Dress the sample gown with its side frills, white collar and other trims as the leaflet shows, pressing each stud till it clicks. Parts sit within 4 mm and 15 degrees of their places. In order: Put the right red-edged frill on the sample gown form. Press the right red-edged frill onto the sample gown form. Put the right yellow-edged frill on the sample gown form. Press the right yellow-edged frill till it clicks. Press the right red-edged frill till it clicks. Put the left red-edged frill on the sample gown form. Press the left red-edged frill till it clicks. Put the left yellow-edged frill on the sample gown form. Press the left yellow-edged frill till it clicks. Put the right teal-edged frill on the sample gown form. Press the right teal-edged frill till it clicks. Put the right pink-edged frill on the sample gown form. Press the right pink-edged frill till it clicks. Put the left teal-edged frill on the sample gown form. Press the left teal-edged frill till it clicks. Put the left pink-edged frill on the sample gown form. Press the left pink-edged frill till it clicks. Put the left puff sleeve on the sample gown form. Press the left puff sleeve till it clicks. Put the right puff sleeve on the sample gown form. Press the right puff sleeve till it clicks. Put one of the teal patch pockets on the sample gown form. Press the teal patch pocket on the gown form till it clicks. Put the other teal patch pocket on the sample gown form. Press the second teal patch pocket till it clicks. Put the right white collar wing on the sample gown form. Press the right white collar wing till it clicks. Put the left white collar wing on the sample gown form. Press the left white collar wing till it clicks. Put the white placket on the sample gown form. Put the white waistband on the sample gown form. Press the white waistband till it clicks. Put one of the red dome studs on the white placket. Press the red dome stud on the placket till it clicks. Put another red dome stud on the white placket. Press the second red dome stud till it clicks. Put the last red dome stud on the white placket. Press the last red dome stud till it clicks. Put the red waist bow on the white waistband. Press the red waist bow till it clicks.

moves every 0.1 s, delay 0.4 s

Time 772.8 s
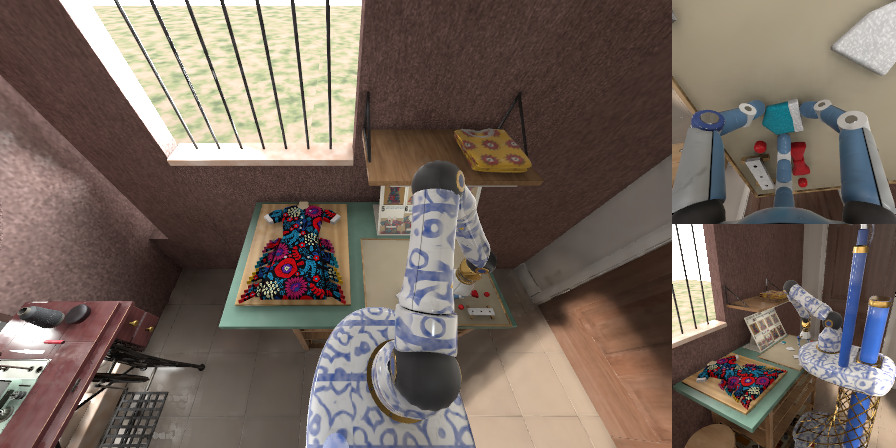C551 R603700329501600500568499573045t500467646i525514646m474515646e551575338 E500552

hold
hold
R500499501m503498499
R500494501
R500490500
R500488500
R500492500
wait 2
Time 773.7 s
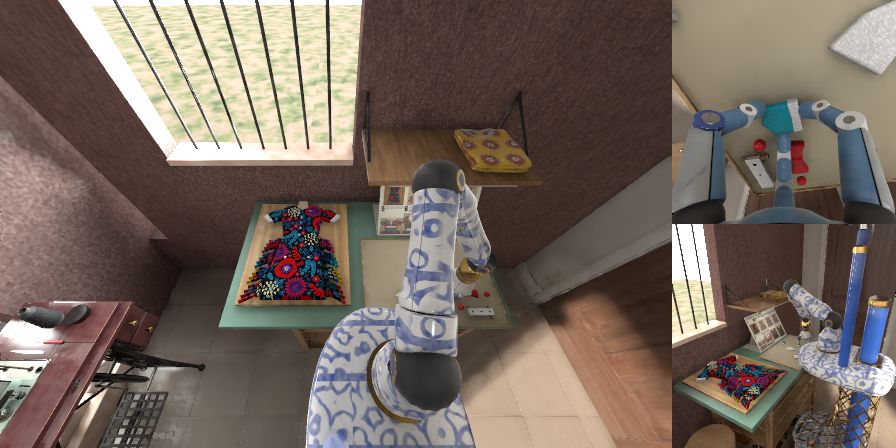C551 R603698329501600501568499573043t500468646i524513646m476514646e551574337 E500552

hold
R493500502
R484499505
R469497509500501500500
R456496512e464490496
R447496515
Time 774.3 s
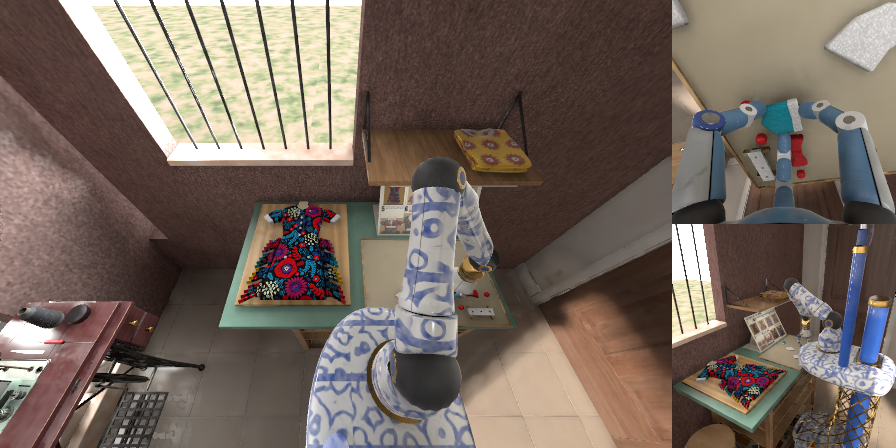C551 R603696329501600501568498573043t500468646i524513646m476514646e550572336 E500552

R442495517
R440495517
R440496516e453492485
R440496516499500501500
R440495517
